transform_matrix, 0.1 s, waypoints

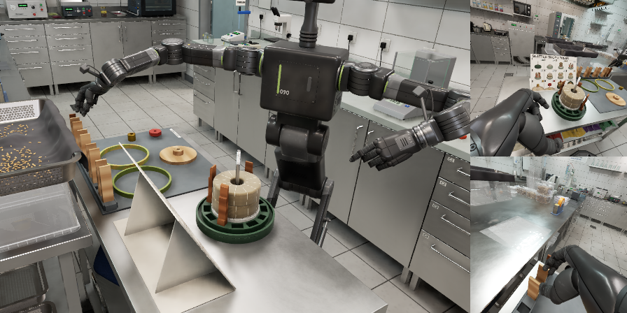R 402 -739 195, 38 -18 -91, -36 -93 4, 22, tips 15 28 124, 24 66 126, 6 65 126, -10 40 66, -21 39 59. L 430 316 293, -35 -62 -71, -87 49 0, 43, tips 15 -7 124, 15 -86 125, 6 -44 74, -10 -40 66, -22 -39 59. Base. Camera 1427 405 741, -81 -38 -45, -45 89 5
right matrix: 0.854 -0.356 0.378 0.402 -0.310 -0.934 -0.180 -0.739 0.417 0.037 -0.908 0.195; gripper: 0.022; thumb: 0.015 0.028 0.124; index: 0.024 0.066 0.126; middle: 0.006 0.065 0.126; ring: -0.010 0.040 0.066; little: -0.021 0.039 0.059
left matrix: -0.348 -0.871 -0.348 0.430 -0.614 0.491 -0.617 0.316 0.708 -0.001 -0.706 0.293; gripper: 0.043; thumb: 0.015 -0.007 0.124; index: 0.015 -0.086 0.125; middle: 0.006 -0.044 0.074; ring: -0.010 -0.040 0.066; little: -0.022 -0.039 0.059
base: 0.000 0.000 0.000

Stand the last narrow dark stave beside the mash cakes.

right matrix: 0.787 -0.513 0.343 0.380 -0.450 -0.857 -0.250 -0.801 0.422 0.042 -0.905 0.187; ring: -0.010 0.041 0.066
left matrix: -0.347 -0.870 -0.350 0.431 -0.614 0.492 -0.617 0.316 0.709 0.001 -0.705 0.293; little: -0.021 -0.039 0.059
base: 0.000 0.000 0.001
